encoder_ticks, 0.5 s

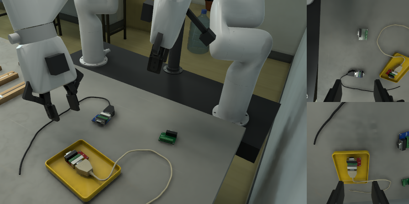R joints 40 20 -5 100 21 48 119, 534 62 939, 5 33 -94, -99 12 -1, 45. L joints -32 -49 37 138 35 84 100, 346 192 1029, 4 -14 -99, 95 32 0, 52. Camera 819 479 1297, -69 -43 -58, -56 83 5
2507,2277,1986,3187,2289,2598,3407,45,1684,1487,2468,3617,2451,3006,3181,52

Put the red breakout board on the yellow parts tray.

2507,2263,1985,3195,2285,2610,3410,45,1684,1486,2468,3618,2451,3006,3181,52
